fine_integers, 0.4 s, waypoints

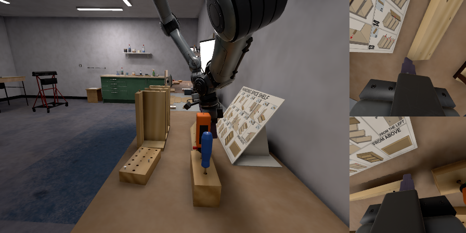R 291 3 965, 23 6 -97, -35 -93 -14, 0. L 351 347 963, 17 -19 -97, -98 -2 -17, 0. Base. Camera 47 -607 1227, 13 95 -28, 99 -13 2
29109,349,96545,-29671,5632,-3266,0,35104,34657,96297,21982,-21840,4084,0,0,0,0

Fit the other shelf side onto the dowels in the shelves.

24483,1455,97735,-29730,5643,-3206,27,30474,35284,97525,21885,-21830,4264,35,33,-16,1
